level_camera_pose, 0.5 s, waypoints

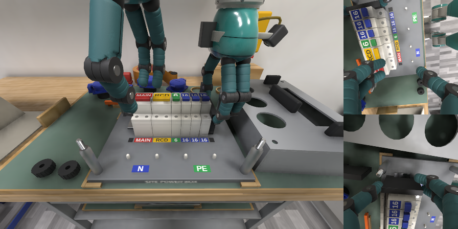R 85 138 221, -1 100 -2, 15 -1 -99, 58, tips 0 -39 145, 12 30 146, -12 43 147. L -41 76 159, -1 100 4, -21 3 -98, 52, tips 0 35 145, 12 -34 147, -12 -34 147. Base. Head 0 37. Camera 214, 0 60 80, 100 0 0
R521535305499600498515499401058t500500500i500500500m500500500 L490519290499600504479503402052t500500500i500500500m500500500 B500500500 E500500

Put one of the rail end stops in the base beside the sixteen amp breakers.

R521535305499600498515499401061t500498500i500502500m500502500 E500499
